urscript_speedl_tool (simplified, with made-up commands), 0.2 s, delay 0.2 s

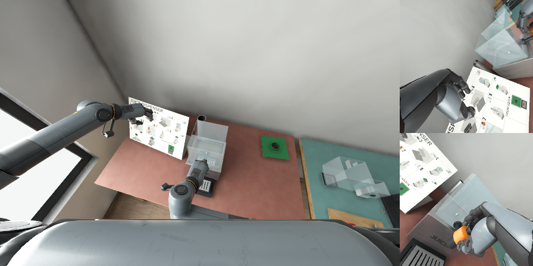R 4 638 227, 24 94 23, 33 -30 89, 32, tips 16 21 124, 25 69 125, 6 69 125, -13 42 57. L -267 517 439, 7 94 33, -87 22 -45, 30, tips 16 -23 123, 26 -70 125, 6 -70 125, -13 -40 66. Base. Head 0 55. Camera 841, 0 82 58, 100 0 0

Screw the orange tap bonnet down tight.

right: speedl(in_tool([-0.002, -0.002, 0.000, 0.10, -0.16, 0.55]), a=5)
right: rq_move(209)
right: set_thumb([0.000, 0.000, 0.000])
right: set_index([0.000, 0.000, 0.000])
right: set_middle([0.000, 0.000, 0.000])
right: set_ring([0.000, 0.000, 0.000])
left: speedl(in_tool([0.000, 0.000, 0.000, 0.00, 0.00, 0.00]), a=5)
left: rq_move(174)
left: set_thumb([0.000, 0.000, 0.000])
left: set_index([0.000, 0.000, 0.000])
left: set_middle([0.000, 0.000, 0.000])
left: set_ring([0.000, 0.000, 0.000])
set_base([0.000, 0.000, 0.00])
set_head([0.00, 0.00])
